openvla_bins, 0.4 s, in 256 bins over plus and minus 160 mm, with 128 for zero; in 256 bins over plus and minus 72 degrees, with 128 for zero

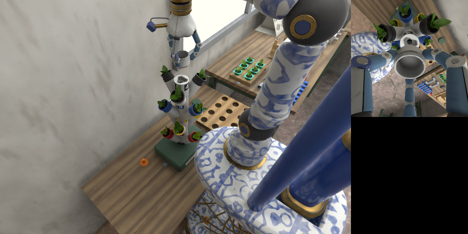R 20 -205 680, 3 64 77, 37 -72 58, 51, tips 0 -33 146, 30 17 146, -29 17 146. Base. Camera 980, -3 -64 -77

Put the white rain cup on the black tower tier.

128 153 158 128 128 128 66 128 128 128 128 128 128 128 128 128 128 128 128
